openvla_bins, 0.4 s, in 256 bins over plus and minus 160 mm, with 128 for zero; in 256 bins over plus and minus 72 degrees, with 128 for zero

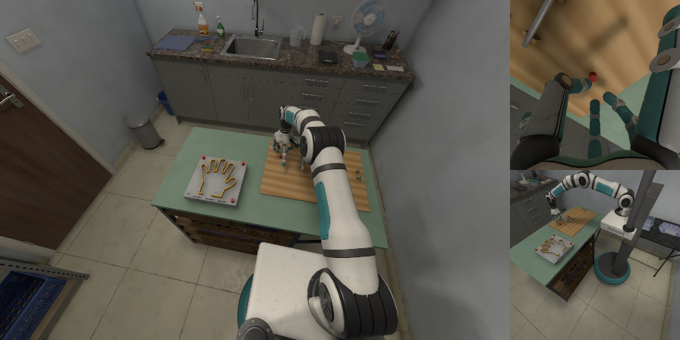R 152 -116 1062, 0 58 81, -95 -26 19, 28, tips 0 -22 146, 113 -36 129, 13 18 146, -13 18 146, -112 -37 129. Base. Head 12 54. Camera 1699, 0 -58 -81

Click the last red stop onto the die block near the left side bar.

130 130 133 128 128 128 45 128 128 128 128 128 128 128 128 128 128 128 128 128 128 128 128 128 128 128 128
